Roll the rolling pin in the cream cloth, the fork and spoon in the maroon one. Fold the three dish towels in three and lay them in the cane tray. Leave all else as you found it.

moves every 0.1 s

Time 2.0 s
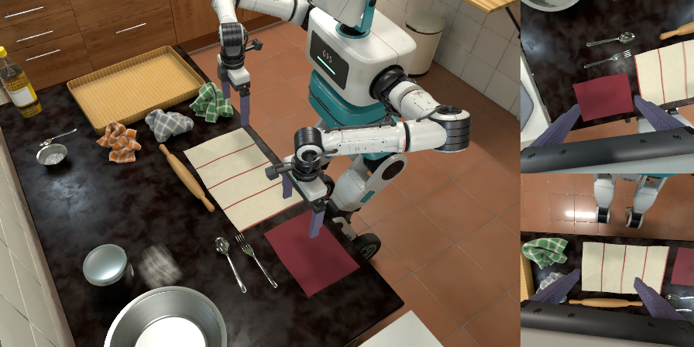C550 R482730511500600500544500410128e476673585 L527738416500600500456500590128e602663419

R500500500500500500460
R496503497499504500460
R490508493498510500460
R486512491498515501460
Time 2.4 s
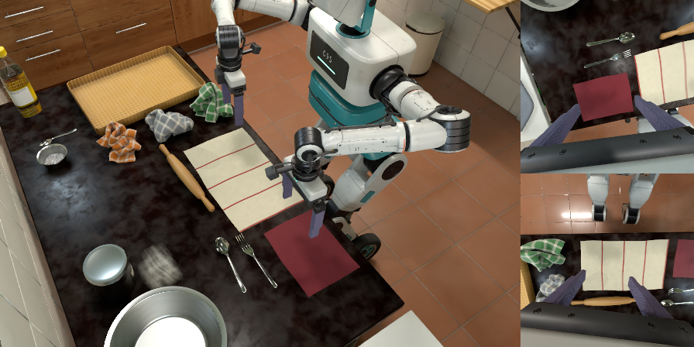C550 R480732509500600498538498407100e475674585 L527738416500600500456500590128e602663419

R485512490498516501480
R486511489497515501500
R486512490497515501500
R485512490498516501500
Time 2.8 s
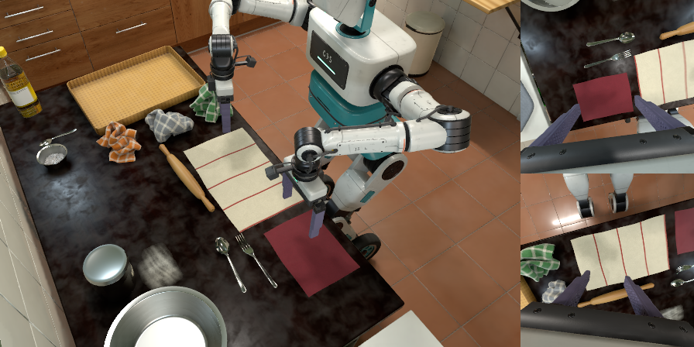C550 R474737505498600495514496401080e475676583 L527738416500600500456500590128e602663419

R485512490498515501500
R485512489497515501500
R485512490497515501500
R485511490497515500500
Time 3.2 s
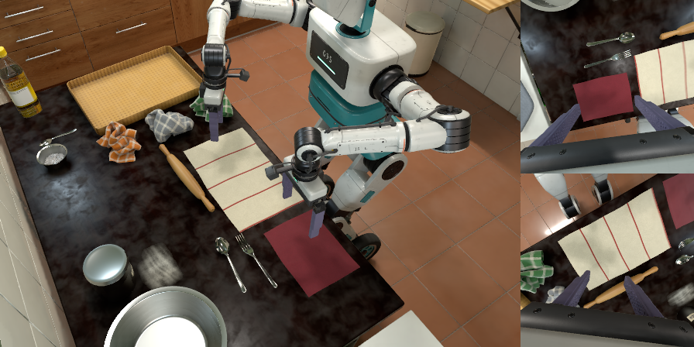C550 R467743500496600493491492401080e475679580 L527738416500600500456500590128e602663419

R485511490497516501500
R485512490497516501500
R486512490498515501500
R485511490498515501500
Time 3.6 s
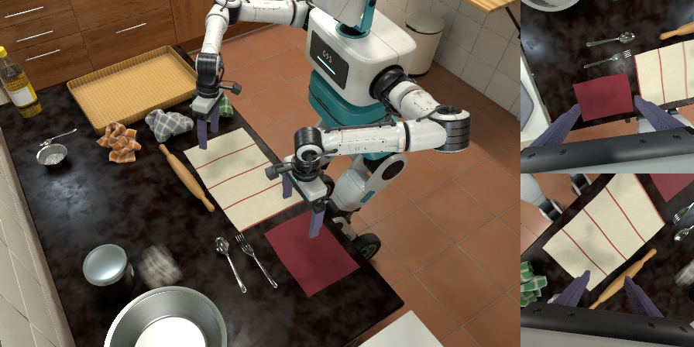C550 R459748495492599491465488407080e475682577 L527738416500600500456500590128e602663419

R485511490497515501500
R485512490497515501500
R485512491497515501500
R485511490497515501500
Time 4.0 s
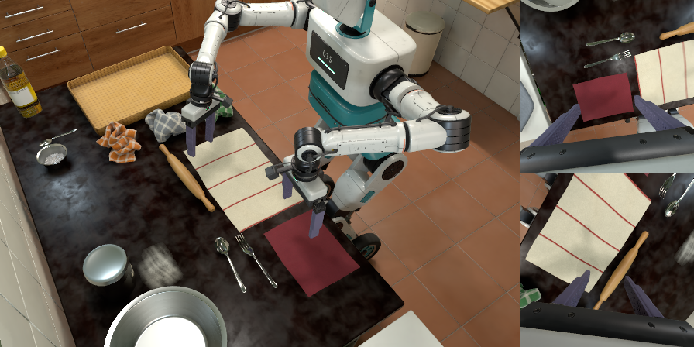C550 R453754491489599489444484418080e475685573 L527738416500600500456500590128e602663419

R485512490498515501500
R485512490498516501500
R485511490497516501500
R485511491497515501500
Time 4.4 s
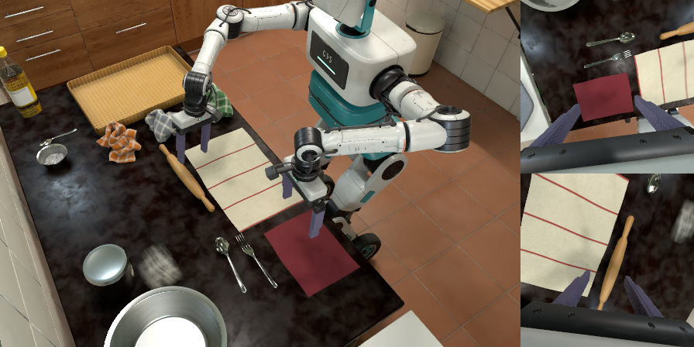C550 R446759487485598488427481435080e476688568 L527738416500600500456500590128e602663419

R485512491497515501500
R489509493498511501500
hold
R499500499
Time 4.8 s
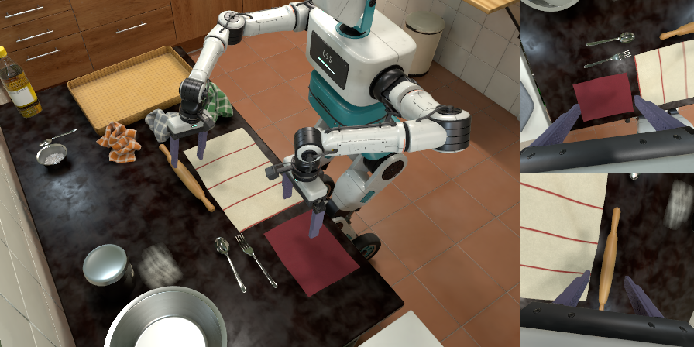C550 R442762485483598488419479445080e478690564 L527738416500600500456500590128e602663419

hold
R500500500500500500486
R499505499
R497514498501500499500
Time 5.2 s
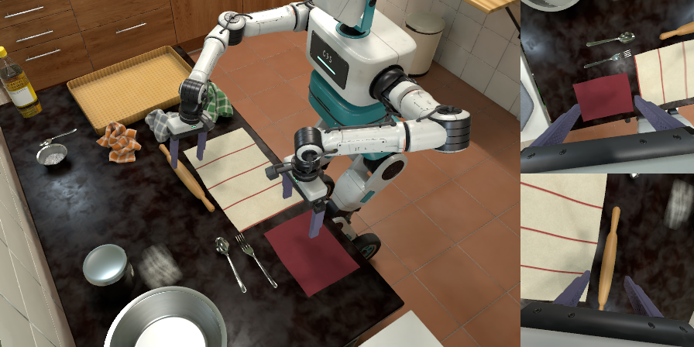C550 R442763485483598489419480445079e478691563 L527738416500600500456500590128e602663419

R495520498501500498500
R495522498501501498500
R495521498501501498500
R495521498501500499500
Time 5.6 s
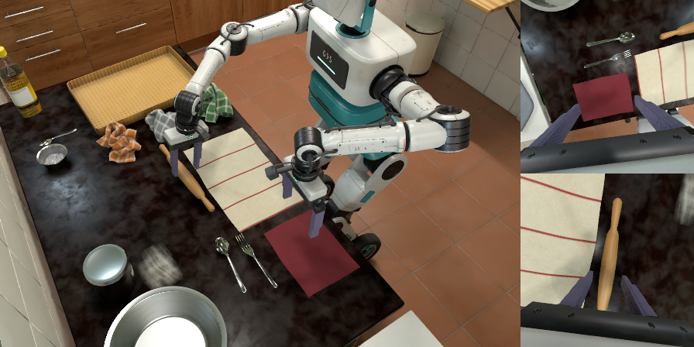C550 R440773484487599491418484445066e480697558 L527738416500600500456500590128e602663419

R495520497501500499500
R495520497501500498500
R496515498501500499500
R498507499
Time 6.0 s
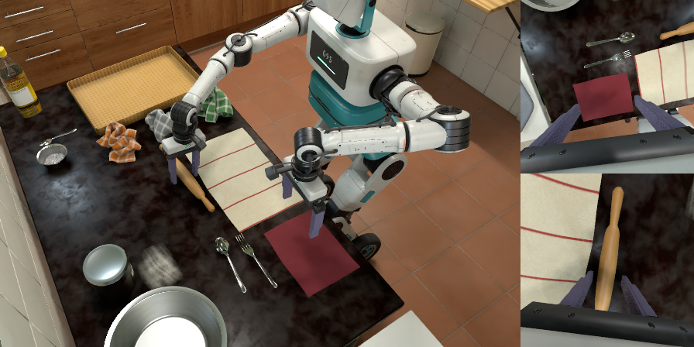C550 R438780483489599492418486445066e484703552 L527738416500600500456500590128e602663419

hold
hold
R499500500500500500460
R499499500500500500460
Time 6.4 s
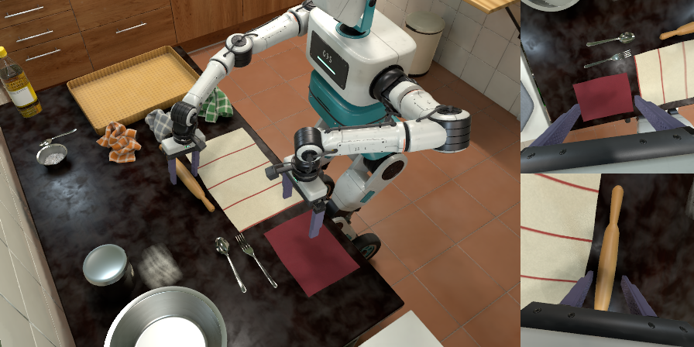C550 R438780483488599492418486445066e484703552 L527738416500600500456500590128e602663419

R500500500500500500460
hold
R500500500500500500460
R500500500500500500462
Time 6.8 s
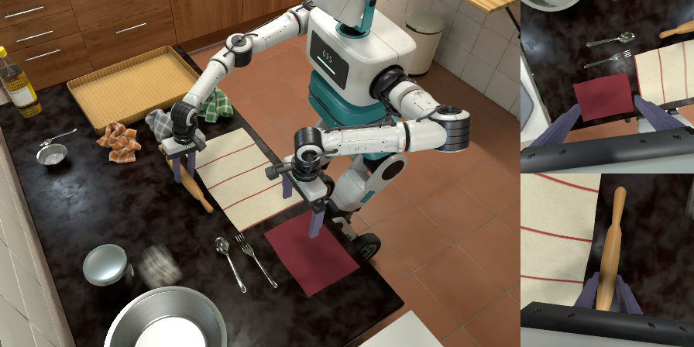C550 R438780483488599492418486445038e484703552 L527738416500600500456500590128e602663419

hold
hold
hold
hold
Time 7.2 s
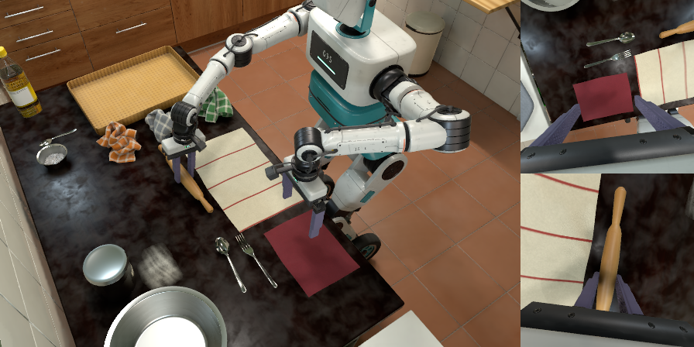C550 R438780483488599492418486445038e484703552 L527738416500600500456500590128e602663419

hold
R506485502
R511471503
R515474505501501499500
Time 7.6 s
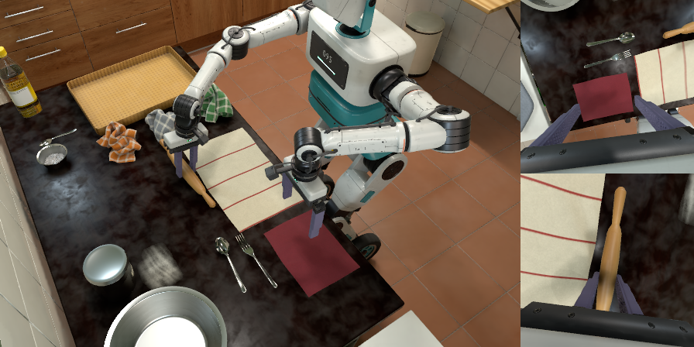C550 R440774483488599492418485445038e482699556 L527738416500600500456500590128e602663419

R521487505501501497500
R526495504502501497500e496488510
R530497504502501497500e496491508
R534497504502501497500e496494509
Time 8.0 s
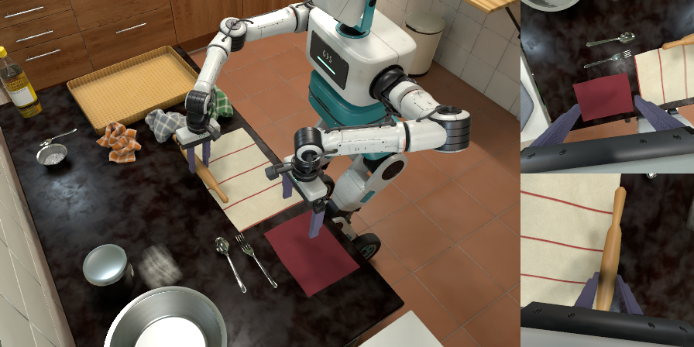C550 R453770485492600495416490446038e479694560 L527738416500600500456500590128e602663419

R538498504502501496500e497495507
R539499505502501496500e498494504
R539498504502501497500
R538499505502501497500
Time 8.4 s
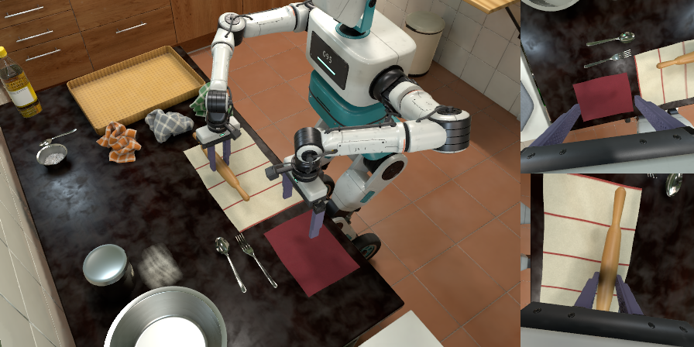C550 R470770487496600498415495447038e478691563 L527738416500600500456500590128e602663419

R536499505502501496500
R531502504502501497500
R528506504502500498500
R525516505
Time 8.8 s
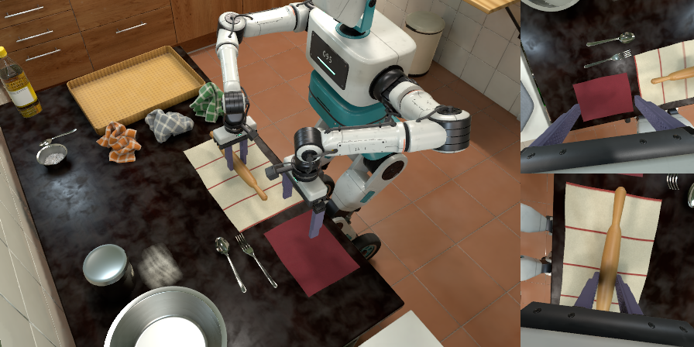C550 R483772489500600500415500448038e478691563 L527738416500600500456500590128e602663419

R521523505500500499500
R513517503
hold
hold
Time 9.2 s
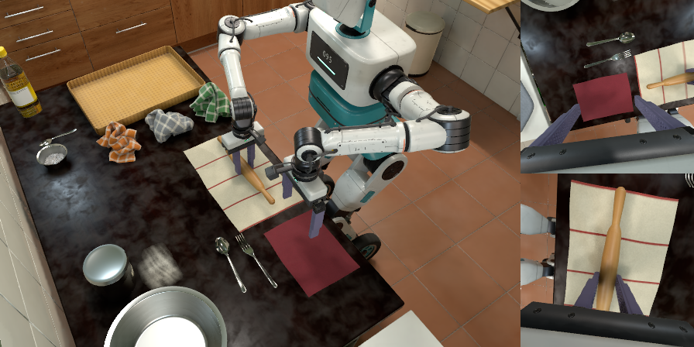C550 R488778490500600500414500448038e478694563 L527738416500600500456500590128e602663419

hold
R500500500
R499502500
R499503500
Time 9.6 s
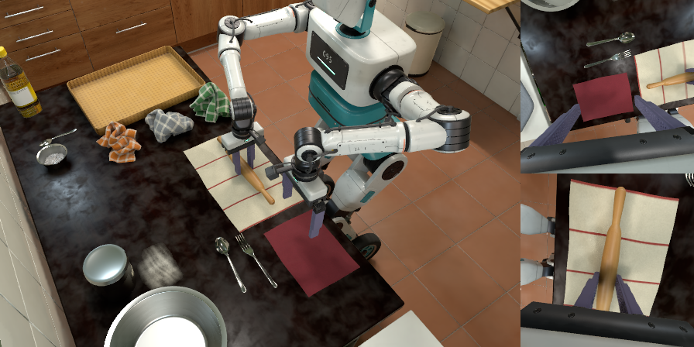C550 R488779490500600500414500448038e478694563 L527738416500600500456500590128e602663419

R500503500
R500503500
R500504500
hold
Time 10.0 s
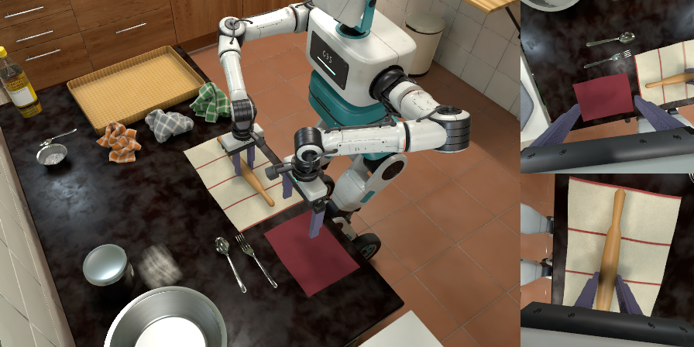C550 R488780490500600501414500448038e478695562 L527738416500600500456500590128e602663419

hold
R500500499
hold
R500500500
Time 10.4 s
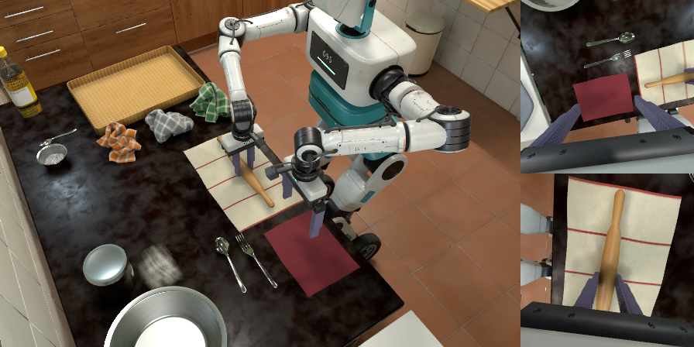C550 R488780490500600500414500448038e478695562 L527738416500600500456500590128e602663419

R500498500499500500522
R500492500
R500487500500500500500
R500486500
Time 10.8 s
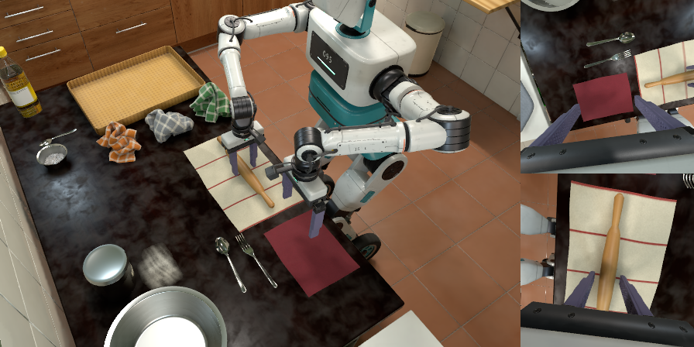C550 R488776490500600500414500448060e478694563 L527738416500600500456500590128e602663419

R500487500
R500488500
R500488500
R500487500
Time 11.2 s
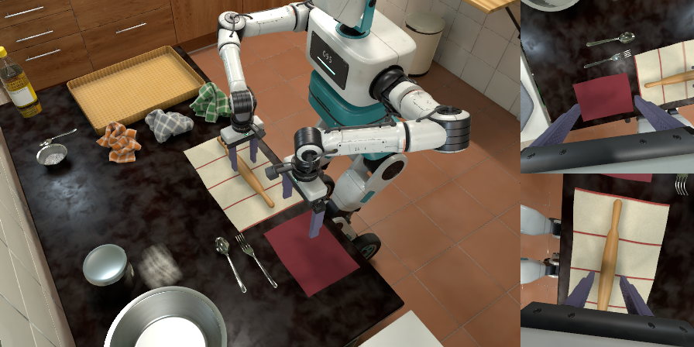C550 R488771490500600500414500448060e478691563 L527738416500600500456500590128e602663419

R500490500
R500496500
hold
hold
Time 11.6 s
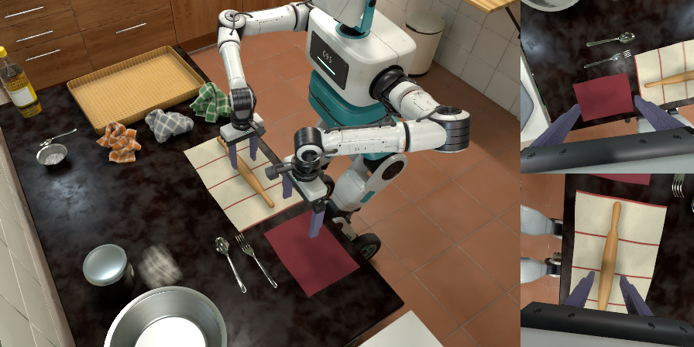C550 R488769490500600500414500448060e478689563 L527738416500600500456500590128e602663419

R498500508500500500476 L499501511500507500460
R497500515 L497501521500514500460
R497500518 L496502525500516500460
R497500517 L497504525500516500500
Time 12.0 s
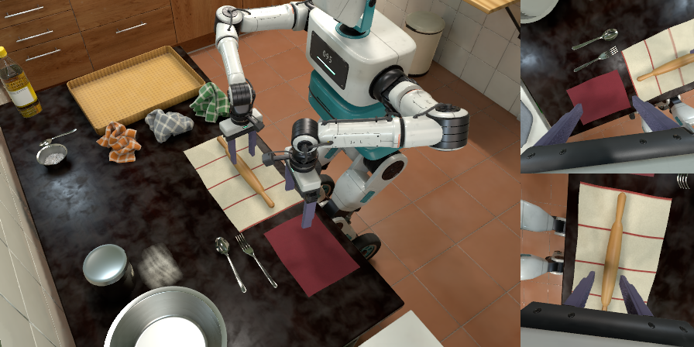C550 R487769496500600500414500448047e476689568 L526739424500600500474500597107e601662419

R498500516 L497505525500516500460
R498500516 L496506525501516500460
R499500516 L496508524501516500460
R499500515 L496508524500516500460
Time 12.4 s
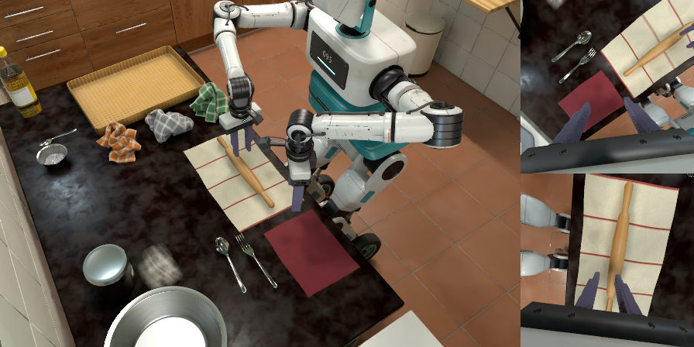C550 R486769502500600500414500448036e474688575 L524741434500600500496500600080e597661420

R500500514 L497509524500516500460
R500500514 L497510524501516500478
R501500514 L496512524501516500500
R501500513 L496513524500516500500
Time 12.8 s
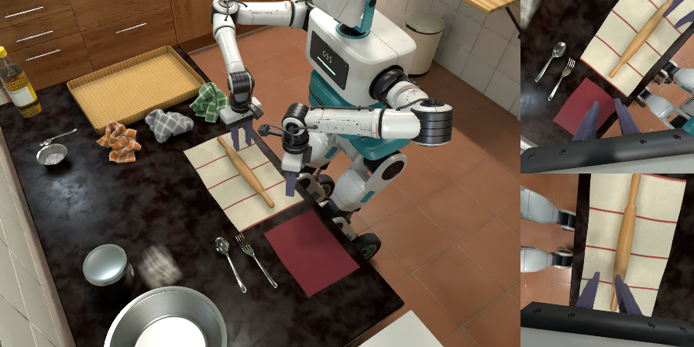C550 R486769509500600500414500448036e473688581 L523747446500600500523500597036e592660421

R502500512 L497513524500516500500
R502500512 L497513523500516501500
R502500511e499495509 L496515523501515501500
R502500510 L496515523501515500500
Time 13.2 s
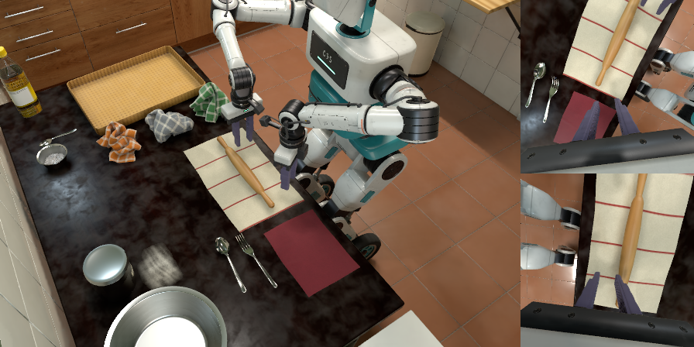C550 R487769514500600500414500448036e472687586 L522753456500600500546500589036e585660423

R504500510 L496516523500516500500e480504503
R504501510 L497517524500516500500
R504500509 L497517524500516500500
R504501508 L496518523501516500500
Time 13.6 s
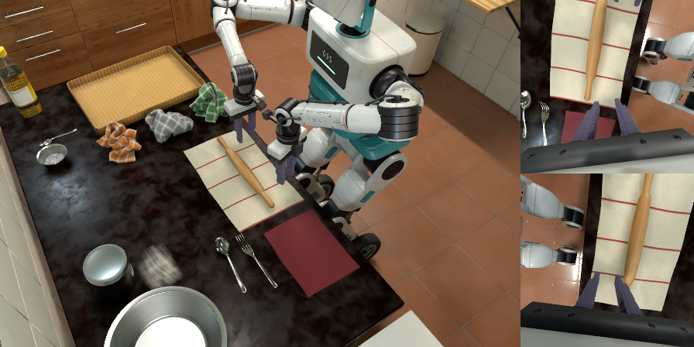C550 R489769518500600500414500448036e472686589 L520761467500600499566500575036e575661425

R505506508 L496522523501516501500
R506511508 L496527523500516501500e475517503
R506516507 L497531523500516500500e474534497
R506518506 L498526516501512500500e483534494
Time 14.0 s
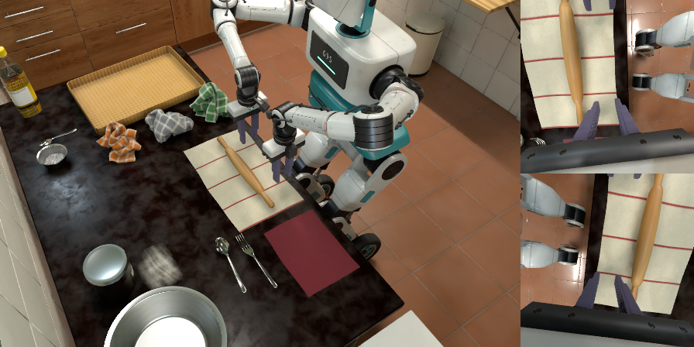C550 R492775521500600500414500448036e471688591 L519773477501600500582500557036e564670426

R504512503 L499513506e494518496
L500502501500501501500e500505498
hold
hold
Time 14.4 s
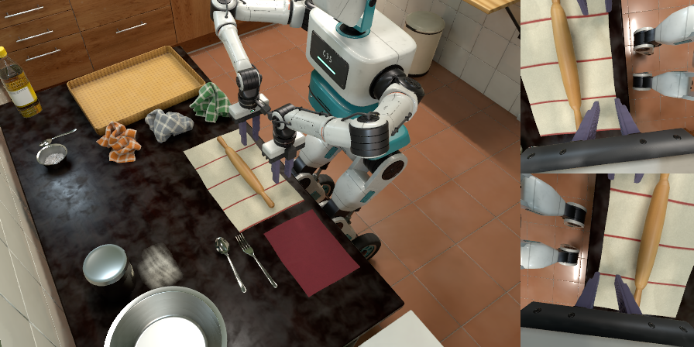C550 R492777522500600500414500448036e471689591 L519774478500600500584500555036e562674425

L505489490500501500500
L509478481
L511474477501502500500
L511476479500502499500e529485494
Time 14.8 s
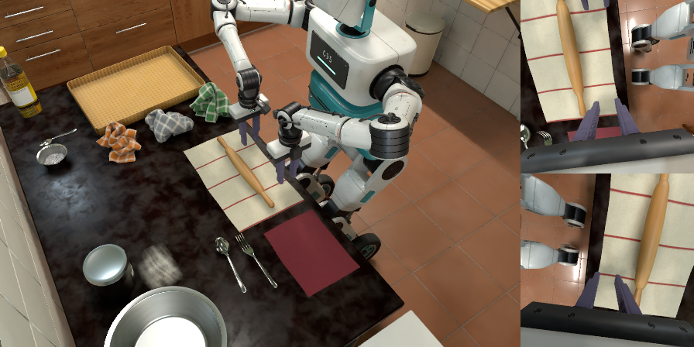C550 R492777522500600500414500448036e471689591 L522765470499600501585500553036e572671421

L506485487500501499500e516486500
hold
L500500500
hold
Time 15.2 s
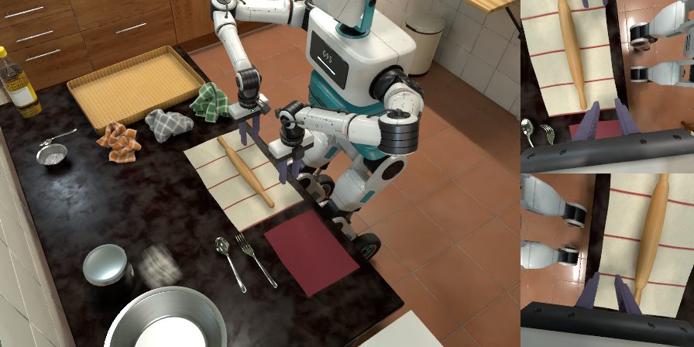C550 R492777522500600500414500448036e471689591 L523763468500600501585500552036e576668421

hold
L500500499
L500499496499499500500
L501498491499498500500
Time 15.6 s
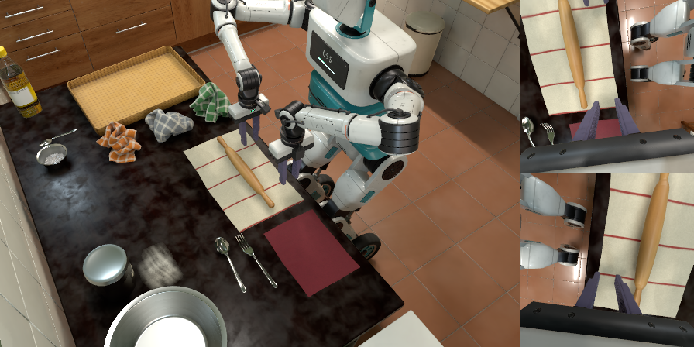C550 R492777522500600500414500448036e471689591 L523763466500600500585500553036e576668421

L501497487498497501500
L502496483498495501500e511494499
L503495480498494501500e514492500
L504494477497493501500e516493499
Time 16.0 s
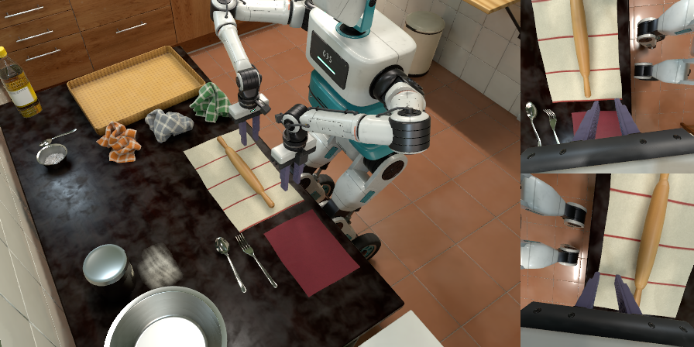C550 R492777522500600500414500448036e471689591 L524761458499600497581503559036e582666420

L506494473497492501500e519494498
L507492471497491502500e523494498
L508492470497490502500e525495498
L511492469497489502500e526496499
